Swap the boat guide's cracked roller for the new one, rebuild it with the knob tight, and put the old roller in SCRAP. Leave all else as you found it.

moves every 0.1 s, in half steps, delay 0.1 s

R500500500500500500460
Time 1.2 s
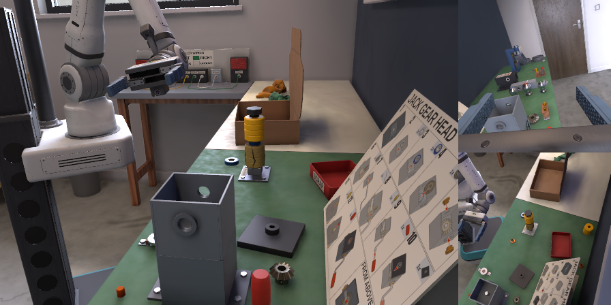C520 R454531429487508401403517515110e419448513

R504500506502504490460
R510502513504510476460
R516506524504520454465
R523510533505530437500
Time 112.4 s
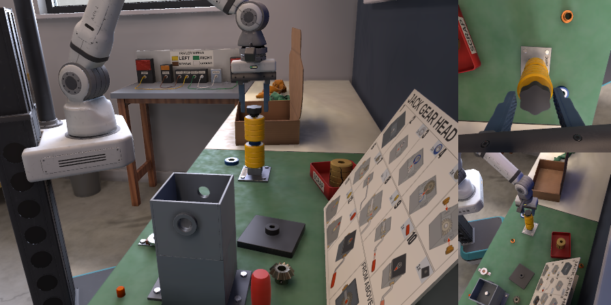C520 R513561492500600500400500496049e436454517

R500500500500384500500
R498498499500390500500
R498500499500420500500
R500500500500454500460
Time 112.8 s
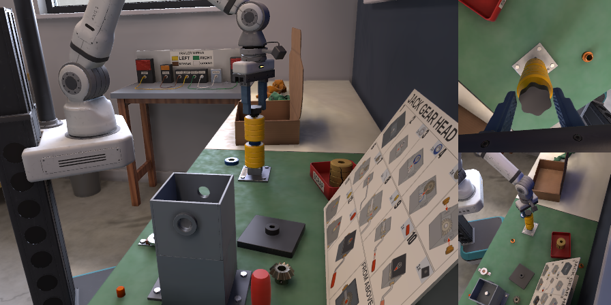C520 R513561492500600500435500424049e437454517

R500500500500480500460
R500500500500492500460
R500498500500498500490
R500498500500500500490
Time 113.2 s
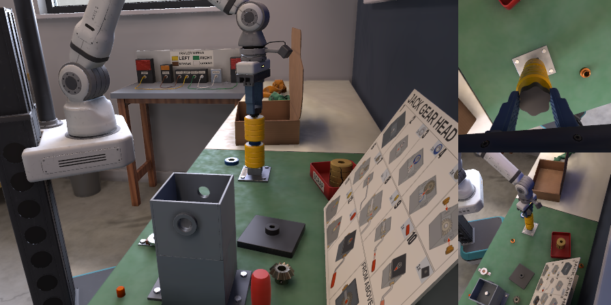C520 R513561492500600500453500412039e437454517

R500498500500500500490
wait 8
R500498500500546500500
R500498500500594500500
R500498500501616498500
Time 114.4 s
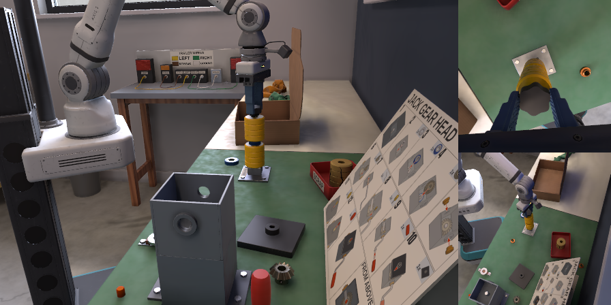C520 R513561492500600500444500417039e437454517

R500498500501616498500
R500498500500616500500
R500498500501618498500
R502498501501618498500
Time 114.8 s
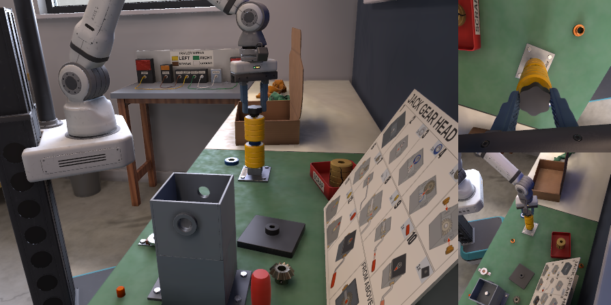C520 R512561492499600500401499485039e437454517

R502498501501618498500
R502498501501616498500
R502498501501616498500
R502498501499618497500
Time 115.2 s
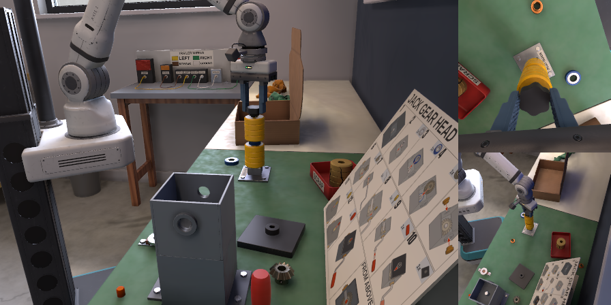C520 R512561492499600500423499563039e437454517

R503498499499618497500
R503498499499618497500
R503498499499616497500
R503498499498616499500
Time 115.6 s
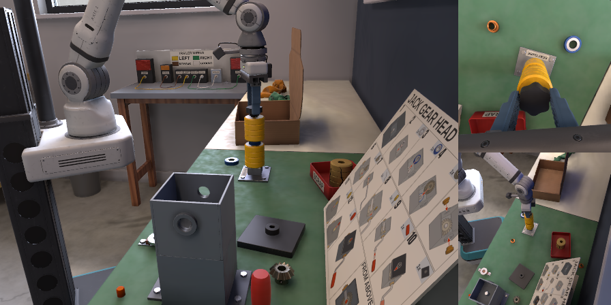C520 R512562492499600500495499600039e437454517

R503498499498618499500
R503498499498618499500
R503498497498616499500
R503498497498616499500
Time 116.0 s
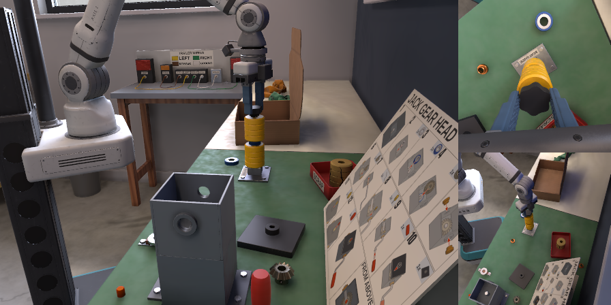C520 R512562493500600501571500570039e437454517

R503498497498618499500
R502500496498618499500
R502500496498618499500
R502500496498616499500
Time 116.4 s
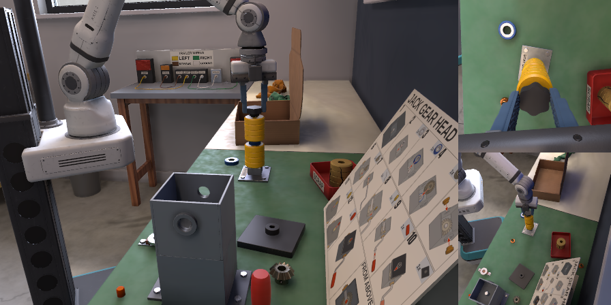C520 R512562493500600501600500495039e437454517

R501500498500616500500
R501500498500618500500
R501500498500618500500
R499500497500616500500
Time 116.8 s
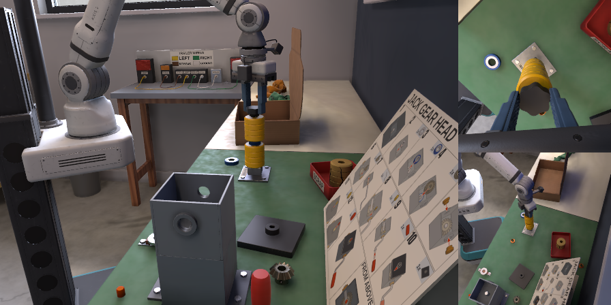C520 R513562492500600500563500422039e437454517

R499500497500610500500
R499500497500582500500
R500500500500548500510
R500500500500522500500
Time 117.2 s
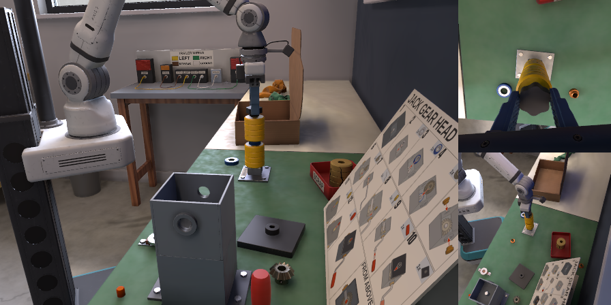C520 R513562492500600500494500400039e437454517

hold
hold
R498500499500492500500
R498498499500452500500
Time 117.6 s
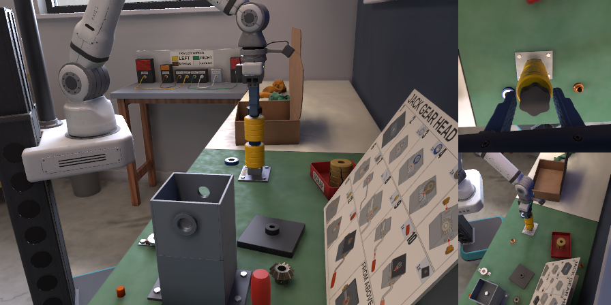C520 R513562492500600500485500401049e437454517

R500498500500410500500
R500500500500388500500
R500500500500384500500
R500500500500382500500
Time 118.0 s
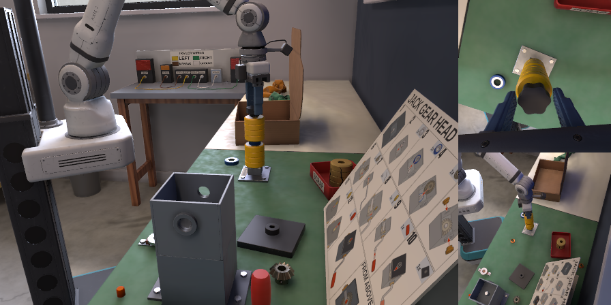C520 R513562492500600500536500407049e437454517

R500498500500382500500
R500500500499384502500
R500500500499384502500
R500500500500384500500
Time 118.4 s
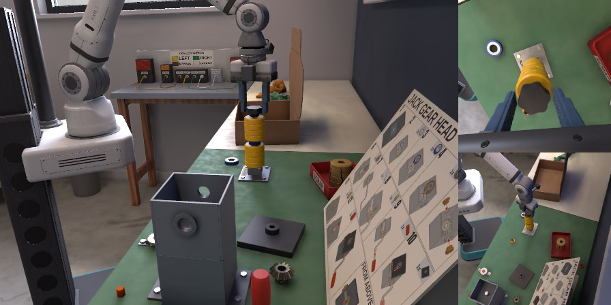C520 R513562492500600500593500464049e437454517

R500498500500382500500
R498498499500382500500
R500500500500382500500
R500500500500384500500
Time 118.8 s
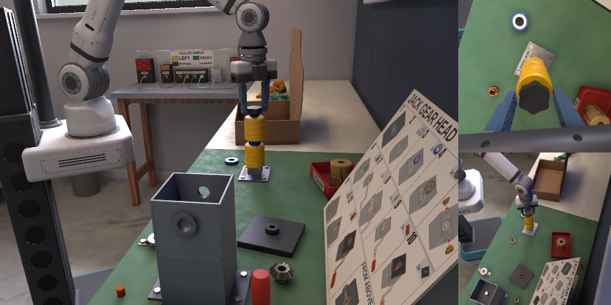C520 R513561492500600500589500546049e437454517

R500500500500384500500
R500498500500384500500
R500500500499382502500
R500500500497382501500
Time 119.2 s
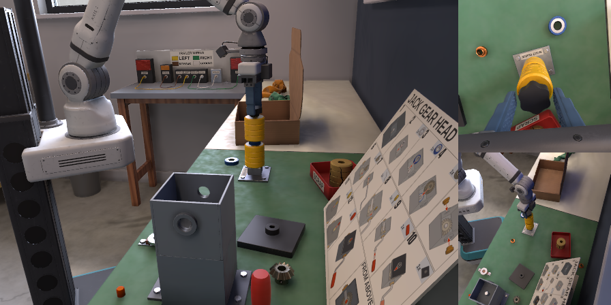C520 R513562492500600500526500596049e436454517

R500500500500384500500
R500498500500384500500
R500498500500382500500
R500500500500382500500
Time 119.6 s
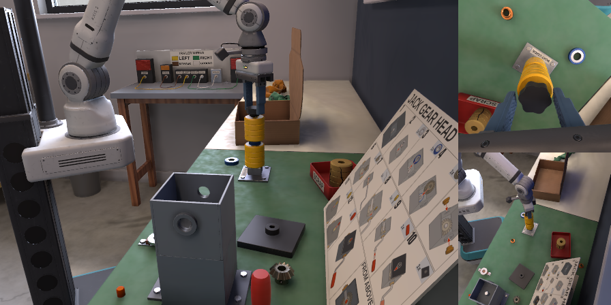C520 R513561492500600500446500584049e437454517

R498500499500384500500
R498500499500384500500
R500498500500382500500
R500498500500382500500
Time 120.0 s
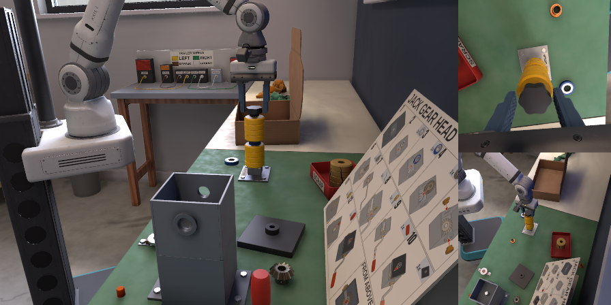C520 R512561492500600500401500517049e437454517

R500500500498384499500
R500500500498384499500
R500500500500388500500
R500500500500420500500
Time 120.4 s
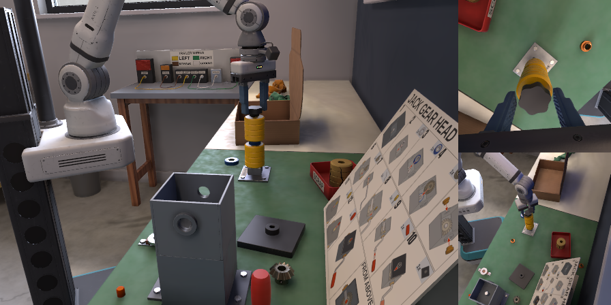C520 R512561492500600500422500438049e436454517

R500500500500454500460
R500498500500480500460
R500500500500492500460
R500500500
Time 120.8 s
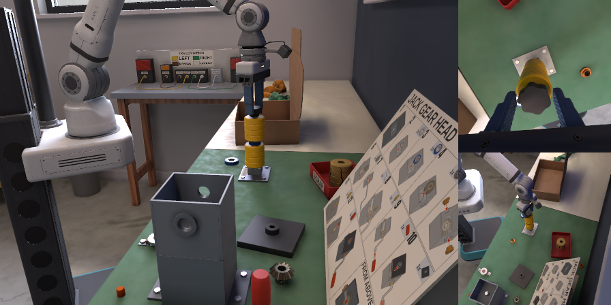C520 R513561492500600500453500412049e436454517

hold
R500498500500500500460
R500500500500500500490
R500500500500500500490
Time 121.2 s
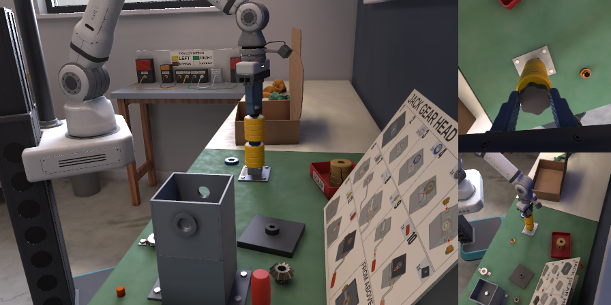C520 R513561492500600500454500411039e436454517

R500500500500500500490
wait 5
R500502500
hold
hold
R500502500500548500500
R500502500500594500500
R500502500500616500500
R500502500500616500500
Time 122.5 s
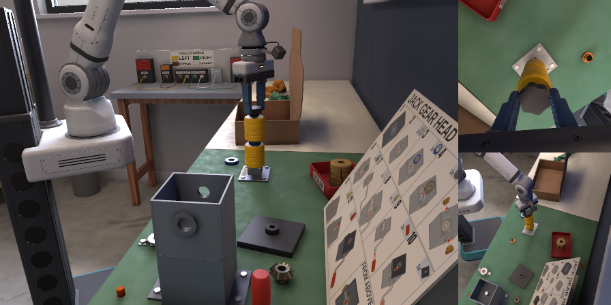C520 R512561492500600500422500438039e437454517

R500502500500618500500
R502502501500618500500
R502502501501618498500
R502502501501618498500
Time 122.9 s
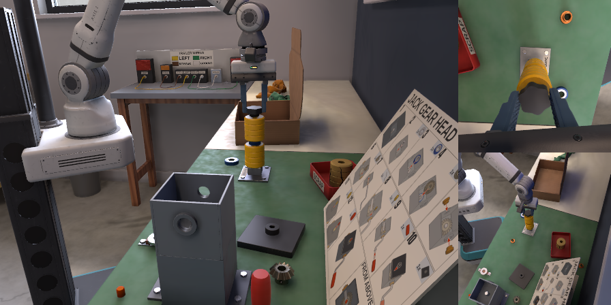C520 R512561492500600500401500516039e437454517

R502502501501618498500
R502502501501616498500
R502502501501616498500
R502502501501616498500
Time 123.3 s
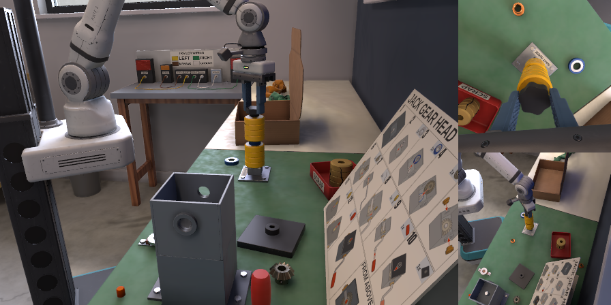C520 R512562492500600500446500584039e437454517

R503502499501618498500
R503502499501618498500
R503502499498618499500
R503502499498616499500
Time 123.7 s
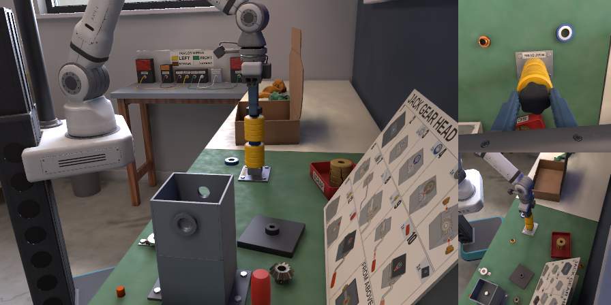C520 R512562492500600500526500596039e437454517

R503502499499616497500
R503502499499618497500
R503502497498618499500
R503502497500616500500
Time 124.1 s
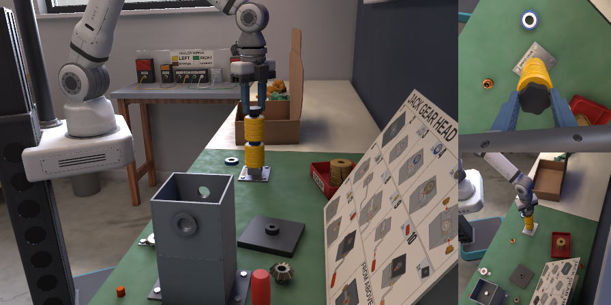C520 R512562493500600500589500545039e437454517

R503502497501616498500
R502502496498618499500
R501502498498618499500
R501502498501618498500
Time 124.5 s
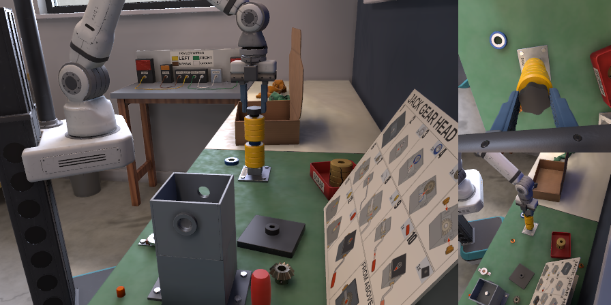C520 R512562493500600500593500464039e437454517

R501502498501616498500
R501502498498616499500
R501502498498618499500
R501502498500612500500
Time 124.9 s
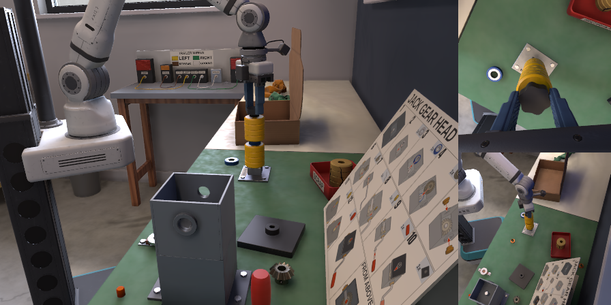C520 R513562492500600500536500407039e437454517

R501502498500582500500
R501500498498548499510
R500500500498520499500
hold
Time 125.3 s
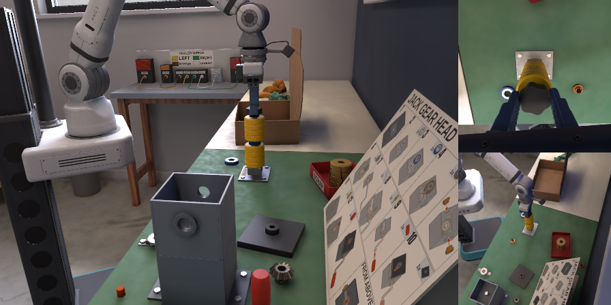C520 R513562492500600500486500401039e437455517

hold
R500500500500492500500
R500500500500456500500
R501500498500414500500
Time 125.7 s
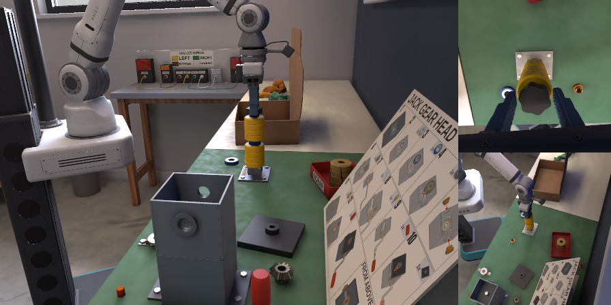C520 R513562492500600500490500401049e437454517

R500500500500392500500
R500500500500388500500
R500500500500388500500
R500500500500386500500
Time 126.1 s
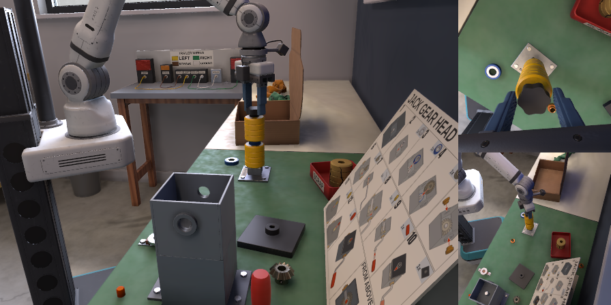C520 R513562492500600500561500421049e437454517

R498500499500386500500
R498500499500388500500
R500498500500388500500
R500500500499386502500
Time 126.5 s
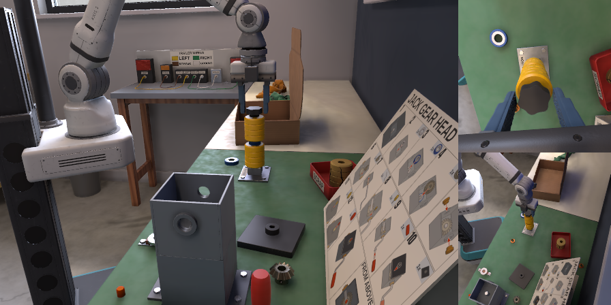C520 R512562492500600500599500489049e437454517

R500500500497386501500
R500500500500388500500
R500498500500388500500
R500500500500386500500
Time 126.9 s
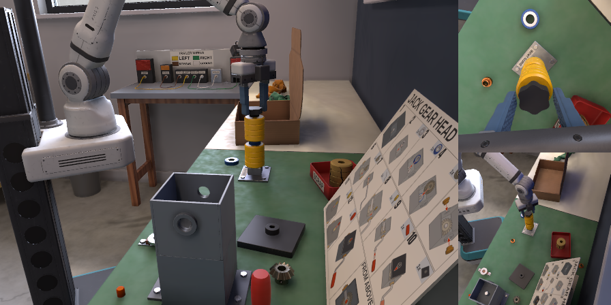C520 R513562492500600500577500564049e437454517

R500500500500386500500
R500500500500388500500
R500500500499388502500
R500500500499386502500
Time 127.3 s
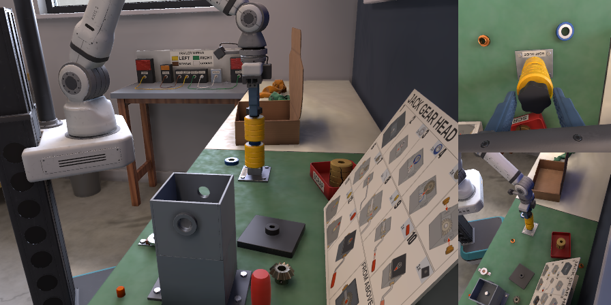C520 R513562492500600500507500600049e437454517

R500500500500386500500
R498498499500388500500
R498498499500388500500
R500500500500386500500
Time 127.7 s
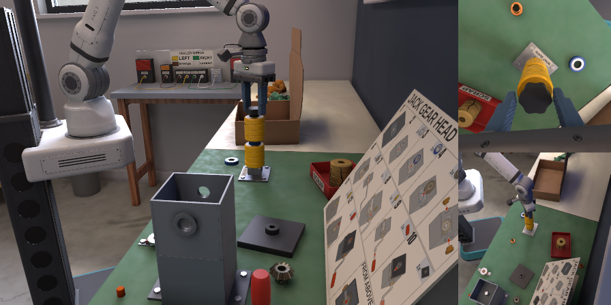C520 R512562492500600500432500574049e437454517

R500500500500386500500
R500500500500394500500
R500500500500422500500
R500500500500456500460
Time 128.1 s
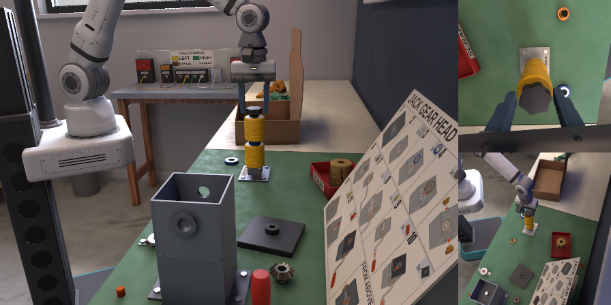C520 R512562492500600500400500506049e437454517

R500500500500480500460
R500498500498492499460
R500500500500498500460
R502500501500500500461
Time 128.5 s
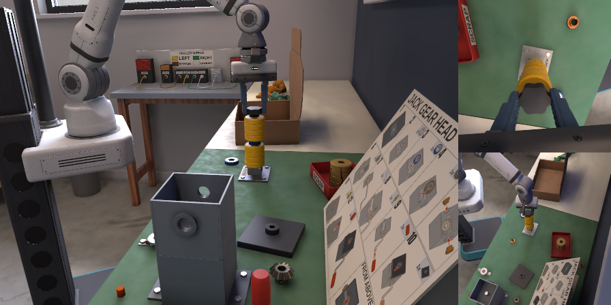C520 R512562492500600500400500492039e437454517

hold
hold
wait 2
R502500501501546498500
R502500501501594498500
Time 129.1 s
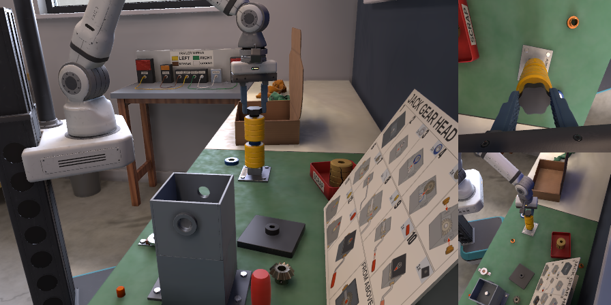C520 R512562492500600500400500494039e437455517

R502500501500616500500
R502500501501618498500
R502500501501618498500
R503500499500618500500
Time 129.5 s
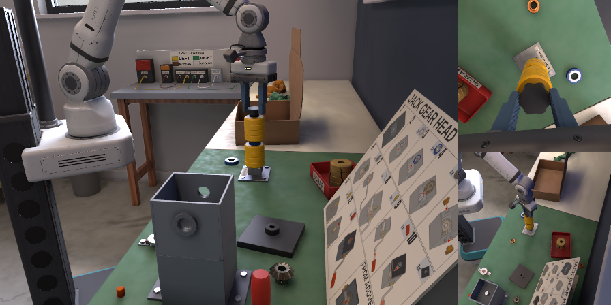C520 R512562492500600500427500568039e437454517

R503500499498618499500
R503500499499618497500
R503500499499618497500
R503500499498618499500
